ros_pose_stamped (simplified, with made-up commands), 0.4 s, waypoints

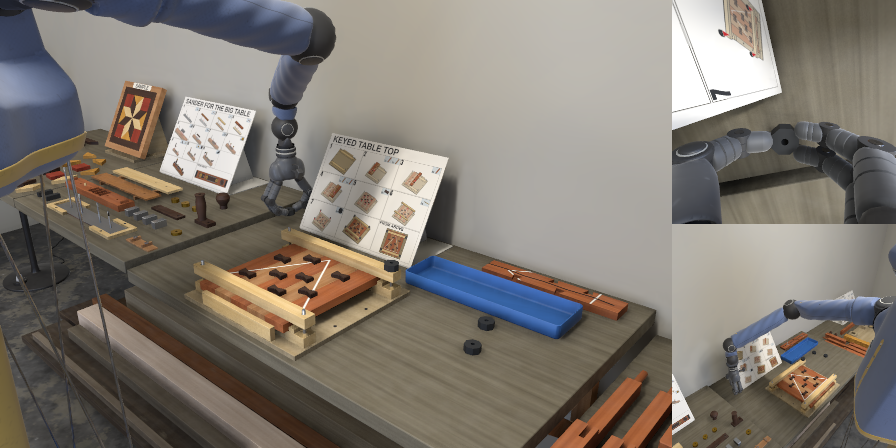R 887 -257 39, 0 0 -100, -75 66 0, 24, tips 0 -24 158, 15 21 160, -15 22 160. Base. Camera -776 -992 724, 88 31 -37, 32 -95 -2
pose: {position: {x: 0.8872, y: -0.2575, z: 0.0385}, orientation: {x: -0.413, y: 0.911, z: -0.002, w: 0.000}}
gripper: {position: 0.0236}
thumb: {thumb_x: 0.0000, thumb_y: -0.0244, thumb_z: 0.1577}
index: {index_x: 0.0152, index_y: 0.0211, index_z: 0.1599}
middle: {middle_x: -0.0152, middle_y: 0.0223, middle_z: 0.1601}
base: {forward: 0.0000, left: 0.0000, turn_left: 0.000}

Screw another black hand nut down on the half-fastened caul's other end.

pose: {position: {x: 0.8768, y: -0.2616, z: 0.1250}, orientation: {x: -0.473, y: 0.881, z: -0.002, w: 0.000}}
gripper: {position: 0.0089}
thumb: {thumb_x: 0.0000, thumb_y: -0.0077, thumb_z: 0.1490}
index: {index_x: 0.0152, index_y: 0.0056, index_z: 0.1521}
middle: {middle_x: -0.0152, middle_y: 0.0054, middle_z: 0.1517}
base: {forward: 0.0000, left: -0.0001, turn_left: 0.000}
